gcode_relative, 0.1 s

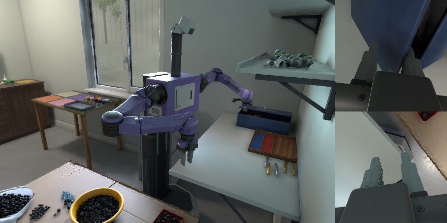R 343 -254 91, 1 0 -100, -32 -95 0, 30. L 296 588 163, -21 73 -65, 16 -63 -76, 36. Base. Camera 841 -969 651, -62 71 -33, 75 66 2

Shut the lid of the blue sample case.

T2 G91 G1 X0.0 Y-0.4 Z-2.7 A0.2 B0.0 C0.0 S35.9
